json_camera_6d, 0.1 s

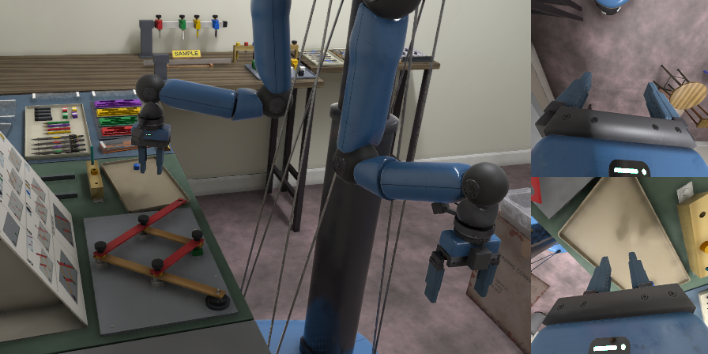R -307 -24 1623, -7 89 45, -100 -8 -1, 33. L 355 211 1120, -7 89 45, 97 -5 25, 94. Base. Camera 1604, 7 -89 -45
{"right": {"position": [-0.307, -0.024, 1.623], "rotation": [-0.028, 0.445, -0.895, -0.997, -0.078, -0.007], "gripper": 0.033}, "left": {"position": [0.355, 0.211, 1.120], "rotation": [-0.246, -0.454, 0.856, 0.966, -0.048, 0.253], "gripper": 0.094}, "base": [0.000, 0.000, 0.000]}

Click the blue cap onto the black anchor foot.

{"right": {"position": [-0.332, -0.041, 1.664], "rotation": [-0.022, 0.453, -0.891, -0.997, -0.077, -0.014], "gripper": 0.033}, "left": {"position": [0.355, 0.211, 1.120], "rotation": [-0.246, -0.454, 0.856, 0.966, -0.048, 0.252], "gripper": 0.094}, "base": [0.000, 0.000, 0.000]}
